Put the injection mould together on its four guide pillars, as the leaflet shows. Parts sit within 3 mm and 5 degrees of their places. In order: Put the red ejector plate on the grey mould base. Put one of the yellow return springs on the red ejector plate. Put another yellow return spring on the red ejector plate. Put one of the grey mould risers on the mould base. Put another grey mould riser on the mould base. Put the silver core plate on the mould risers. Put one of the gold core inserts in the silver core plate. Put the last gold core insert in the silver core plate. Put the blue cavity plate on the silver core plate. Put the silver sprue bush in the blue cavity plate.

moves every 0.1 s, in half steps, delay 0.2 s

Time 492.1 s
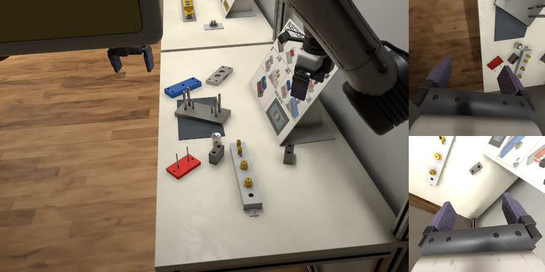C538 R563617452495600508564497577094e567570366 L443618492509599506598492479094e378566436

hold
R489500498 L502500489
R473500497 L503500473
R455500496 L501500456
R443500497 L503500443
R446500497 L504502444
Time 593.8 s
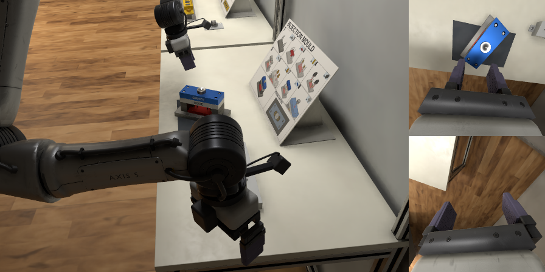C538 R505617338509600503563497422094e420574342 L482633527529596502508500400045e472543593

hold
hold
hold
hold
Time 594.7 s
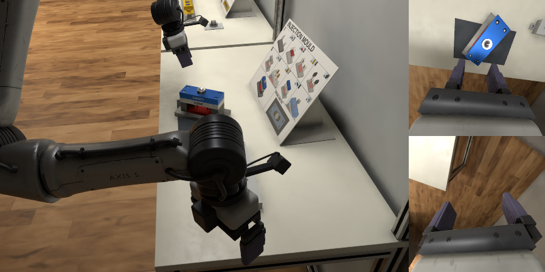C538 R505617338509600503563497422094e420574342 L481631527529596502508500400045e471541594

done
